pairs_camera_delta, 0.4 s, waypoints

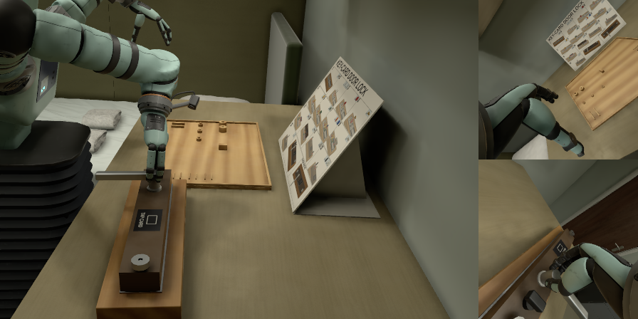R -163 28 863, -16 91 38, 12 40 -91, 13, tips 14 24 104, 21 50 105, 4 51 106. L -258 -343 1305, -5 91 42, -99 0 -12, 81, tips 13 10 103, 18 -89 104, 3 -90 105. Base. Camera 1327, 5 -91 -41

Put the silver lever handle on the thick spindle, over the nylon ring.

R: position x=+0 y=+2 z=+1 rotation rx=+0.0 ry=+0.0 rz=+0.1 grip=-13 thumb thumb_x=+2 thumb_y=+20 thumb_z=-7 index index_x=-2 index_y=-10 index_z=-4 middle middle_x=+0 middle_y=-10 middle_z=-5 | L: position x=+0 y=+0 z=+0 | base forward=+0 left=+0 turn_left=+0.0
